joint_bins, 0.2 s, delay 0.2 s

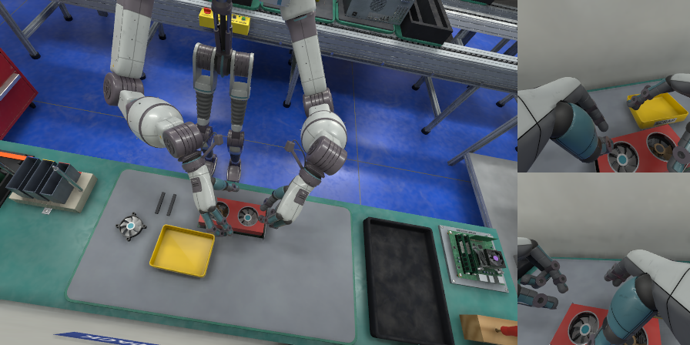R joints 41 14 -44 104 24 -64 67, 664 165 136, 0 64 -77, 100 -1 -1, 119, tips 21 -14 152, 30 130 154, 6 130 155. L joints 24 28 2 109 49 -78 23, 665 268 153, 2 -50 -86, -100 -1 -2, 3, tips 21 -41 153, 24 -75 155, 8 -54 93. Torso joints 555. Camera 941 196 888, -49 4 -87, -13 98 12

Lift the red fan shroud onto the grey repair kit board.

128 128 128 128 128 128 128 255 128 128 128 128 128 128 128 128 128 128 128 128 128 128 128 128 7 128 128 128 128 128 128 128 128 128 128
